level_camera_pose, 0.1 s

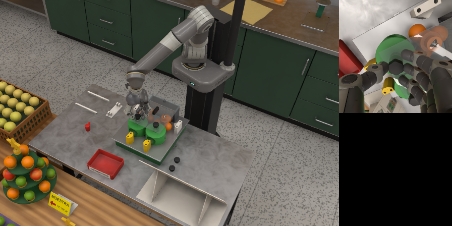R -119 1368 1306, 0 100 0, 85 0 53, 27, tips 0 -25 176, 30 19 177, 0 25 179, -30 18 177. Base. Camera 1572, 3 72 70, 100 -4 0
R470842577500600500585500553027t500500500i500500500m500500500r500500500 B500500500

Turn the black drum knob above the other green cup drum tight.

R470841577500600500569500573032t500497500i500504500m500503500r500504500
